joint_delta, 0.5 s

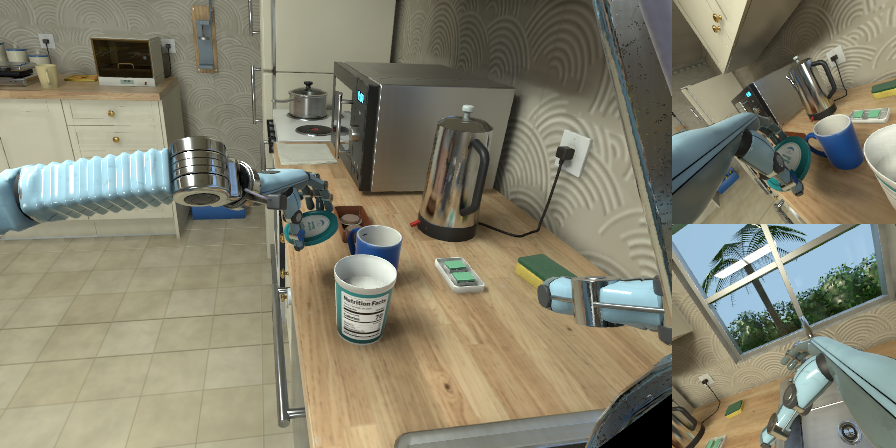R joints 9 104 44 140 -116 85 -37, 471 -281 328, 72 53 -45, 59 -81 -1, 108, tips 16 23 126, 25 155 127, 7 155 127, -11 156 122, -28 156 103. L joints 79 58 -55 91 38 -64 72, 741 171 112, 21 -14 -97, -96 -20 -18, 91, tips 20 -51 131, 25 -158 126, 6 -159 126, -11 -156 122, -28 -156 103. Torso joints 323. Camera 240 -226 438, 74 50 -45, 58 -81 5

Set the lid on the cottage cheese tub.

R499499500501499501500500 L451570562601541643532486t500494500i500504502m500505501
